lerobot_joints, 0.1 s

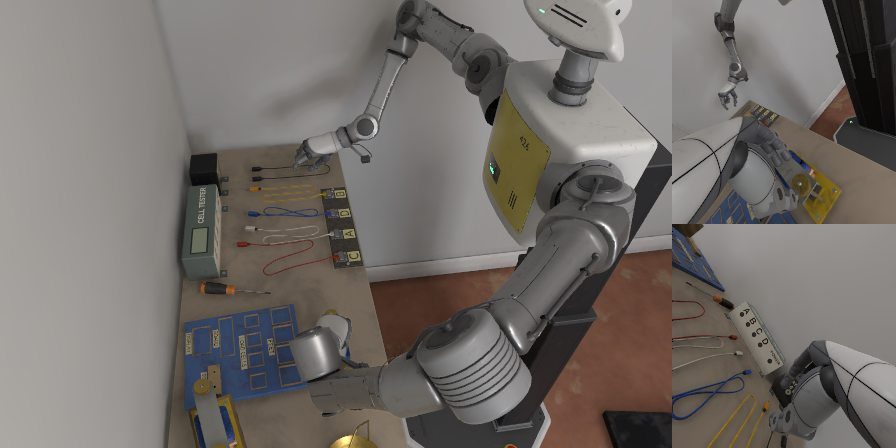R joints 31 89 -88 110 -52 -43 121, 522 -460 133, 48 -24 -84, 86 31 41, 22, tips 14 24 134, 17 77 135, 7 47 80, -11 43 71. L joints 85 60 -127 97 -17 38 60, 508 197 147, -2 -4 -100, 34 94 -5, 39, tips 14 -23 134, 25 -78 136, 7 -79 135, -11 -43 71. Torso joints 916. Base. Camera 591 752 1109, -10 -70 -71, -99 14 0
{"right_j1.pos": 31.1, "right_j2.pos": 88.7, "right_j3.pos": -88.3, "right_j4.pos": 109.9, "right_j5.pos": -52.1, "right_j6.pos": -43.1, "right_j7.pos": 120.8, "right_grip.pos": 21, "right_thumb_x.pos": 14.2, "right_thumb_y.pos": 23.8, "right_thumb_z.pos": 134.2, "right_index_x.pos": 16.7, "right_index_y.pos": 77.2, "right_index_z.pos": 135.2, "right_middle_x.pos": 7.0, "right_middle_y.pos": 46.6, "right_middle_z.pos": 80.3, "right_ring_x.pos": -10.7, "right_ring_y.pos": 43.2, "right_ring_z.pos": 70.9, "left_j1.pos": 85.1, "left_j2.pos": 60.4, "left_j3.pos": -127.1, "left_j4.pos": 96.5, "left_j5.pos": -16.7, "left_j6.pos": 37.5, "left_j7.pos": 60.4, "left_grip.pos": 38, "left_thumb_x.pos": 14.1, "left_thumb_y.pos": -23.2, "left_thumb_z.pos": 133.6, "left_index_x.pos": 25.4, "left_index_y.pos": -78.4, "left_index_z.pos": 135.7, "left_middle_x.pos": 6.7, "left_middle_y.pos": -78.7, "left_middle_z.pos": 134.9, "left_ring_x.pos": -10.7, "left_ring_y.pos": -43.4, "left_ring_z.pos": 70.9, "t1.pos": 916.4, "forward.pos": 0.0, "left.pos": 0.0, "turn_left.pos": 0.0}

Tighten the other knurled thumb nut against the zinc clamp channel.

{"right_j1.pos": 31.2, "right_j2.pos": 88.7, "right_j3.pos": -88.3, "right_j4.pos": 109.9, "right_j5.pos": -52.1, "right_j6.pos": -43.1, "right_j7.pos": 120.8, "right_grip.pos": 21, "right_thumb_x.pos": 14.5, "right_thumb_y.pos": 23.8, "right_thumb_z.pos": 134.2, "right_index_x.pos": 16.7, "right_index_y.pos": 77.2, "right_index_z.pos": 135.2, "right_middle_x.pos": 6.9, "right_middle_y.pos": 46.6, "right_middle_z.pos": 79.9, "right_ring_x.pos": -10.7, "right_ring_y.pos": 43.2, "right_ring_z.pos": 71.0, "left_j1.pos": 83.7, "left_j2.pos": 63.5, "left_j3.pos": -125.8, "left_j4.pos": 104.4, "left_j5.pos": -13.3, "left_j6.pos": 22.4, "left_j7.pos": 69.1, "left_grip.pos": 38, "left_thumb_x.pos": 14.3, "left_thumb_y.pos": -23.3, "left_thumb_z.pos": 133.6, "left_index_x.pos": 25.4, "left_index_y.pos": -78.1, "left_index_z.pos": 135.4, "left_middle_x.pos": 6.7, "left_middle_y.pos": -78.8, "left_middle_z.pos": 134.8, "left_ring_x.pos": -10.7, "left_ring_y.pos": -43.6, "left_ring_z.pos": 70.7, "t1.pos": 916.4, "forward.pos": 0.0, "left.pos": 0.0, "turn_left.pos": 0.0}
